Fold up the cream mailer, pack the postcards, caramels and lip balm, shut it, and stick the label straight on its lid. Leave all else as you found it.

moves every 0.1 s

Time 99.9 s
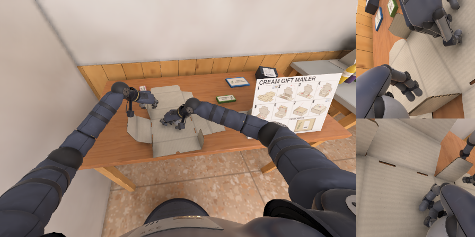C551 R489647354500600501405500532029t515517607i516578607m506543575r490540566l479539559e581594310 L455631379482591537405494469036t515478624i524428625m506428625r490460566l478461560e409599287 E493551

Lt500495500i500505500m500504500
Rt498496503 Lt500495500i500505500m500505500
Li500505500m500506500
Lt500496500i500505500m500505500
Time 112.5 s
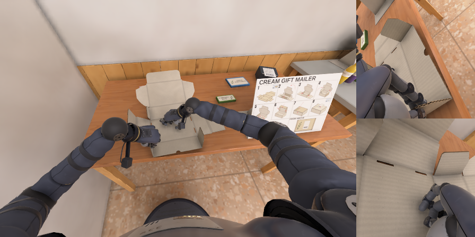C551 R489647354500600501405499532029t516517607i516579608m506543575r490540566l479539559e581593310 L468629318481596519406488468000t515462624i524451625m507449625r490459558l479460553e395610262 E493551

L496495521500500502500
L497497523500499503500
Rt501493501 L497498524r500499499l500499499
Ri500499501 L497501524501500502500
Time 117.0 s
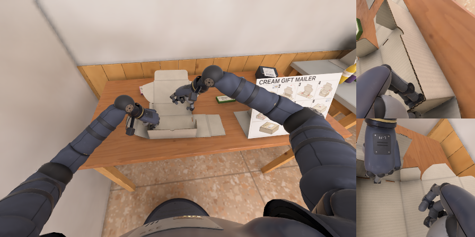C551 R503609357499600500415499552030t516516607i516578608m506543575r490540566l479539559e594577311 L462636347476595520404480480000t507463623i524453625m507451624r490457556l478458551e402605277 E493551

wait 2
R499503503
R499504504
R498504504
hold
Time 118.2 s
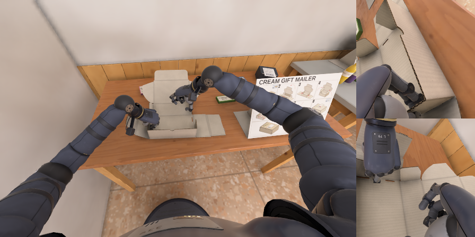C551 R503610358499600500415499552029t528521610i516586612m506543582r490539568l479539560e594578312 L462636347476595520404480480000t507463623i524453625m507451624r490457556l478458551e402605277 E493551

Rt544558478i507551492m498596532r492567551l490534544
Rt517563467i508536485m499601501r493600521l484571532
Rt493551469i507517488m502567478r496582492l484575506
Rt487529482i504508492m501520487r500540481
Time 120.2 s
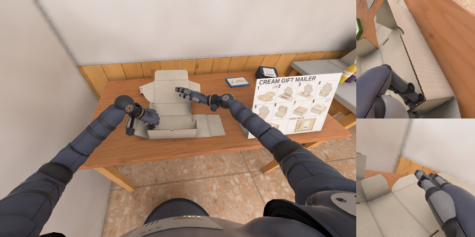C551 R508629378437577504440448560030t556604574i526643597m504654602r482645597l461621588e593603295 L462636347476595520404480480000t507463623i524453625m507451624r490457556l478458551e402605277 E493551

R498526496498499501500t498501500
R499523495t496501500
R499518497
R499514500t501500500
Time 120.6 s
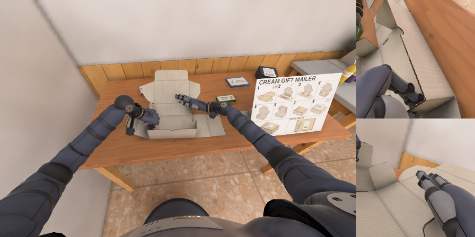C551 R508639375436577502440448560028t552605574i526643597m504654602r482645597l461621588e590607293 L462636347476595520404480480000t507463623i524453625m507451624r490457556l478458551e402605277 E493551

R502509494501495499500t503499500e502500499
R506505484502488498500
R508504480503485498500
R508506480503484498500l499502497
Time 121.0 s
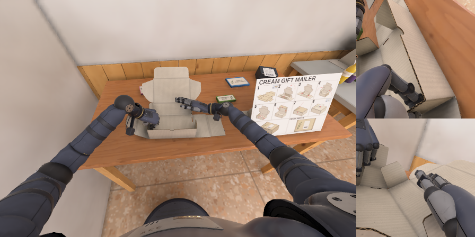C551 R510639370437578497431446549029t555604574i526643597m504654602r482646597l461621587e592607292 L462636347476595521404480480000t507463623i524453625m507451624r490457556l478458551e402605277 E493551

R507508480503485498500l499502497
R506509481502487499500r501500500
R504511482502492499500r500499500l500501498
R502514483502497499500l500500498
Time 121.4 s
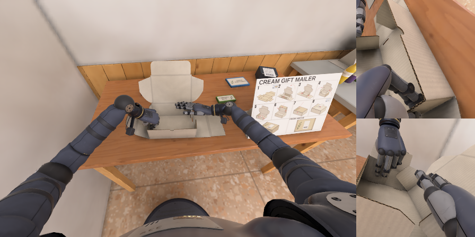C551 R513639362440580493423445531029t555604574i526643597m504654602r482645597l460623585e594606291 L462636347476595521404480480000t507463623i524453625m507451624r490457556l478458551e402605277 E493551

R501516484501499499500l500500498
R501518486500500499500l499497501
R501519489500500499500l498499499
R501517493499500499500
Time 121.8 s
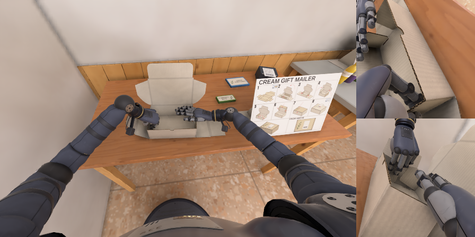C551 R513643356441581498422444526029t555604574i526643597m504654602r482644597l461624583e597609285 L462636348476595521404480479000t507463623i524453625m507451624r490457556l478458551e402605277 E493551

R500514497498500499500l498499499 L498510502
R499514498 L500507502
Rl499498502 L501506502
Rt502499500
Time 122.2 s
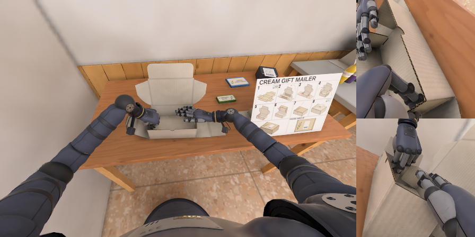C551 R514643355442582498421445527029t555604574i526643597m504654602r482644597l459624581e598608285 L462636347475595520404480479000t507463623i524453625m507451624r490457556l478458551e403604277 E493551

R500513498l500498503 L501506502
Rl500498504
hold
R501515497l500497505
R502517496
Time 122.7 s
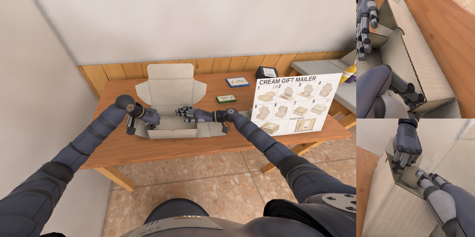C551 R514643355442582498421445526029t555604574i526643597m504654602r482644597l460625582e598608285 L463636347476595520404480480000t507463623i524453624m507450624r490457556l478458551e403604277 E493551

R503519495
R503521494l499497505
R504522495l499496505 L500506502
R504524496l498496505
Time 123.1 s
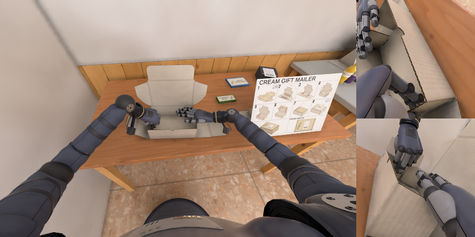C551 R515643355443582499421445526029t554604574i526643597m504654602r482644597l461625583e599608284 L463636348476595520404480480000t507463623i524453624m507450624r490457556l478458551e403605278 E493551

R503525497t502499501l498495506e497505496
Rl498496505
R503525498t503498501
R502525499l497495506 L499506502
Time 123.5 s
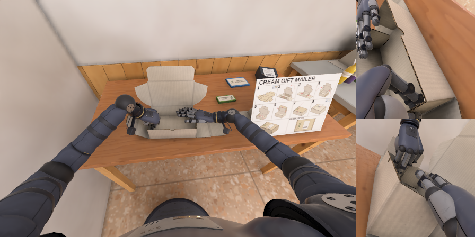C551 R516643355443582500421445525029t555604574i526643597m504654602r482644597l461624584e600608285 L463636348476595520404480480000t507463623i524453624m507450624r490457556l478458551e403605278 E493551

Rl497495506
Rl497495505 L500506502
Rt502499500
Rl496494506
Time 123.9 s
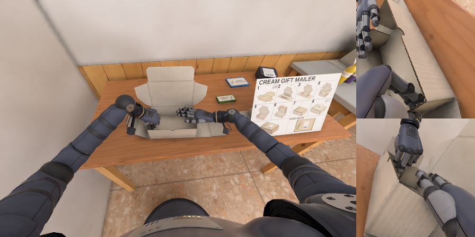C551 R515643356443582501421444524029t554604575i526643597m504654602r482644597l462624585e599608285 L463636348476595520404480480000t507463623i524453624m507450624r490457556l478458551e403605278 E493551

Rt504499500
hold
Rt503499500 Lt510468486i494514493m498514491
R502524497491500501500t502499500l495496503 L499505503t503488497i498505498m499505497
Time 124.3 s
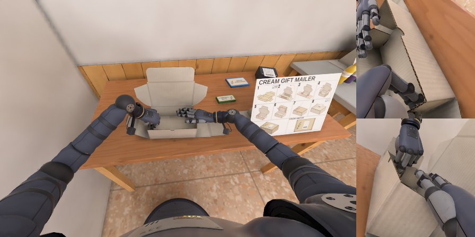C551 R515643355443582502421444524029t556604574i526643597m504654602r482644597l461622587e599608285 L463636348476595520404480480000t507463623i524453625m507450624r490457556l478458551e403605278 E493551

R501523497490500501500t502498501l495496503 L499504503t500501500i500499500m500499500
R501523497t503498501l494496502 L499502503t501502500i500498500m500498500
Rl494496502 L500499503t501502499i500497500m500497500
Rt502499500l494496502 L500489504t501503500i500496500m500496500
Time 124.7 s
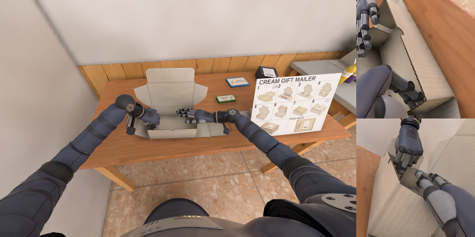C551 R516643354442582500421444525030t556603575i526643597m504654602r482644597l460622587e600608284 L462636347475595520404479480003t507467623i525450625m506448625r490457556l478458551e403604278 E493551

Rl495497501 L501478504t505511501i501483500m500486501r500500503l501502503
Rl495498500 L501467505t506513501i500481500m500484500r500501504l500501503
Rt503499500l495498499 L500460505t506507501r500502507l500501504
R502523499492501500500t504499500l495499498 L497457504t504501500m500493500r500501504l500501502
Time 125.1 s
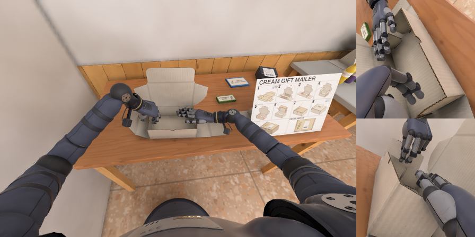C551 R516643355442582499421444525030t555604575i526643597m504654602r482644597l459623585e600608284 L462621348474594521404478480030t512478624i525432625m506433625r490459560l478459554e403599283 E493551

R501523498l496499498 L494458501r500500504l501502504
Rt501500500l498498499 L488463499i499499501r500500502
Rl499498501 L484471499r500500502l501501503
R500521499 L489485501r500500502
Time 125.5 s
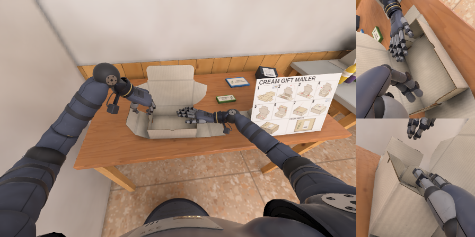C551 R516643354443582497421446528031t560603573i526643597m504654602r482644597l456623582e600608284 L457604346475594521404479480032t514476624i524430626m506430625r490459564l479461558e399592286 E493551

Rt498500501l500499503 Lr500500502l500500502
Rt498500501 L500502504
Rt496501501l501498504 Lr500501501
Rt496501501l501497504
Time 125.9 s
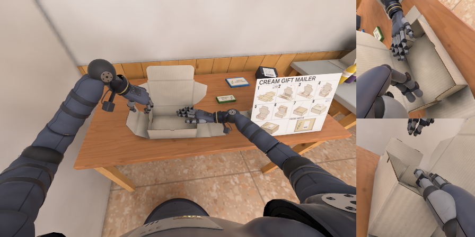C551 R516643354443582497421446528030t557604574i526643597m504654602r482644597l458624581e600607284 L456603346474594520404478480032t514476624i524430626m506430625r490459566l478461560e399591286 E493551

Rl501497505
L501503504
Rl500497505
L501503504
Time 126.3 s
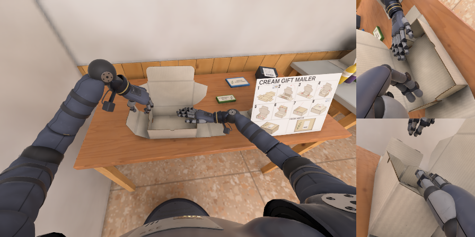C551 R516643354443582498421445528029t555604574i526643597m504654602r482644597l460624582e600608284 L456603346474594520404478480032t514476624i524430626m506430625r490460566l478461560e399591286 E493551

L501503504
Rl499496505
hold
Rl498496505 Lt501501500i500498500
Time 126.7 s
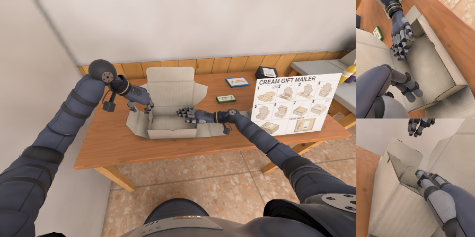C551 R516643354443582498421445527029t555604574i526643597m504654602r482644597l461624584e600608284 L456603346474594520404478480032t514476624i524430626m506430625r490460566l478461560e399591286 E493551

Rl498495506 Lt500509502i500490502m500494502r500501505l501500501
Lt500521502i499478501m499482502r499498525l502503513
Rt500499500l497494506 Lt500530500i498470499m498472501r497473550l499491537
Rl497495505 Lt501527497i497478498m498476500r498439548l495458546
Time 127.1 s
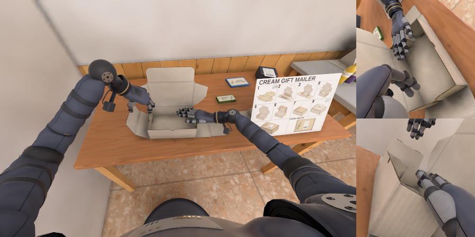C551 R516643354443582499421445527029t554605574i526643597m504654602r482644597l461623585e600608284 L456603346474594520404478480070t515495626i523408627m506413627r489458594l480464576e399591286 E493551

Rt500499500l497495505 Li498486497m498481498r499440528l491439530
Rt501500500l496496504 Lm499490498r500464506l494449507
Lr500485498l499474494
Rl496496504 Lr500492499l500489495
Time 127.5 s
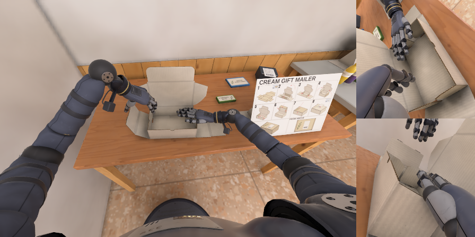C551 R516643354443582499421445527028t553605573i526643597m504654602r482644597l461623585e600608284 L456603346474594520404478480096t515512623i521394624m504394625r488399623l472402606e399591286 E493551

R501522498t498501500 Ll500493497
Rt497501500
hold
hold
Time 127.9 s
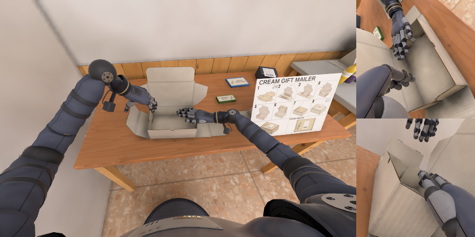C551 R516643354443582499421445527027t550606573i526643597m504654602r482644597l460623585e600608284 L456603346474594520404478480096t515512623i521394624m504394625r488393622l472397603e399591286 E493551

R500522499t499500501 L491504503500495495500t500490501i500504501m500505500r500505500l500504502
L483506502501489490500t500483501i500512501m500512500r500512500l500510505
L479507500502487489500t499484501i500513501m500512500r500511500l500510505
Rt500499501 L479507500502487489500t499487500i500512500m500512500r500511500l500512503e486514472
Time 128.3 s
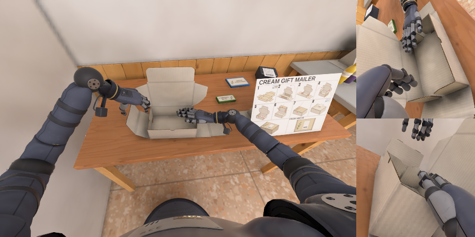C551 R516643354443582499421445527027t551606574i526643597m504654602r482644597l460622585e600608284 L450605345485597520407492465075t515496624i521407626m504406625r488404622l472408608e394595279 E493551

Rt501499501 L480507501501488489500i500511500m500512500r500511500l500505502
L481507502501488489500t500494500i500501500m500501500r500507500l500501500
Rt502499501l498497504 L480507501502488489500t501480498i500508500m500504500r500506500l500501500
L480507500502488489500t500499500i501500500m500501500r500505500l501504500
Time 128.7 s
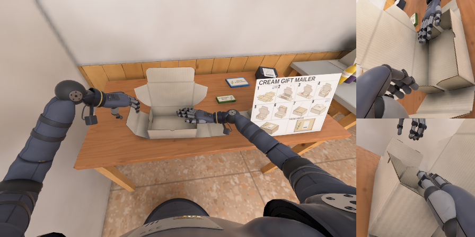C551 R516643354442582499421445526028t552605574i526643597m504654602r482644597l460624584e600608284 L441607344498598522415510448053t515481624i521415626m504412625r488414622l473415610e388600266 E493551

Rt499500500 L480508500501487489500t501485498i500510499m500508499l500502499
Rt499500500l498495505 L480507501501487489500t500509501i500501500m500504500
Rl498494506 L480507501502488490500i500501500l499498498
Rt502499500 L481508501502488489500
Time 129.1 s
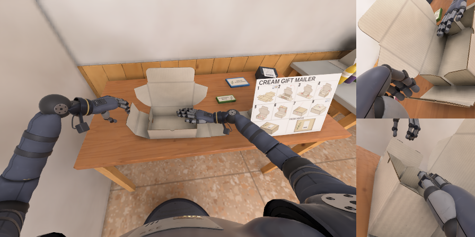C551 R516643354442582499421445527028t551605574i526643597m504654602r482644597l460622586e600608284 L432609342510596526429525434054t515487624i521418626m504417625r488417622l473415609e385604253 E493551

Rt501499500l498497503 L481508500501488489500
L482508501501488489500
Rl497497502 L485513503503490490500
R501522498t502499501l497497503 L489520505504492491500
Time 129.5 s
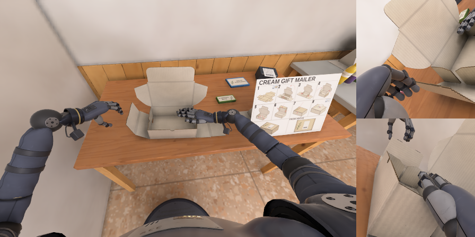C551 R516644355443582498421445527028t550605574i526643597m504654602r482644597l460622585e600608284 L425613342521592532446538425056t515489625i521418626m504417625r488417622l472415609e385608240 E493551

Rt502500501 L495529509506495492500
Rt503499501 L502534511508498493500
Rt499500500 L514525510507500495500
Rt499500500 L524512508506500497500e520517498
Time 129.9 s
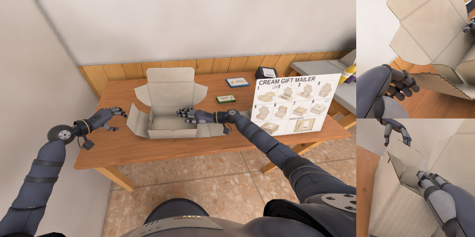C551 R516644354443582498421445527028t551605574i526643597m504654602r482644597l460623585e600608284 L429623345529586543453551428056t515489625i521418626m504417625r488417622l472415609e392615234 E493551

Rt498501500 L530498507504500498500
Rt498501500 L533488505502500498500
Rt498501500 L534486505502500499500
Rt500499500 L534490505501501499500
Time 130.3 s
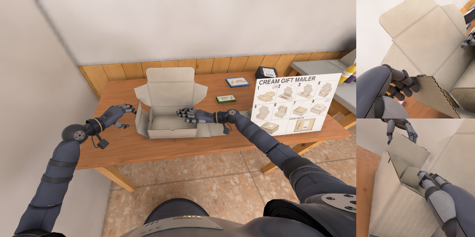C551 R516643354443582498421445527027t551606574i526643597m504654602r482644597l460623585e600608284 L443618346531583547454556431056t515489625i521418626m504417625r488417622l472415609e399620237 E493551

Rt501499500l498496505 L532495507501508499500
L529499508501515499500
Rt500500501 L526504508500518499500
Rt499500500l497495505 L525508508500518499500i500499500
